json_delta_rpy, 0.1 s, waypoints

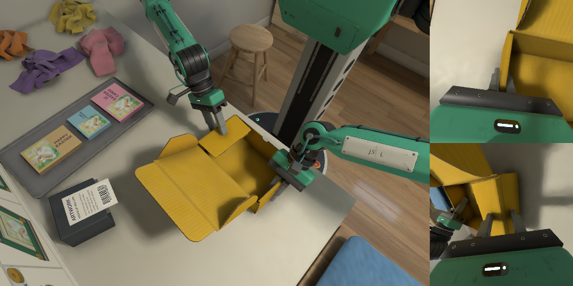R 483 -22 78, 3 56 -83, 0 -83 -56, 42. L 503 213 26, 55 -1 -83, -2 -100 0, 9. Base. Camera 842 288 710, -42 -37 -83, -71 70 5

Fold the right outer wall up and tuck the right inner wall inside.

{"right": {"position": {"x": -0.6, "y": 4.2, "z": -10.0}, "rotation": {"roll": -7.2, "pitch": -4.9, "yaw": -0.2}}, "left": {"position": {"x": 2.2, "y": 0.0, "z": -11.3}, "rotation": {"roll": -0.4, "pitch": -2.1, "yaw": 0.0}, "grip": 0.07}, "base": {"forward": 0.0, "left": 0.2, "turn_left": 0.0}}
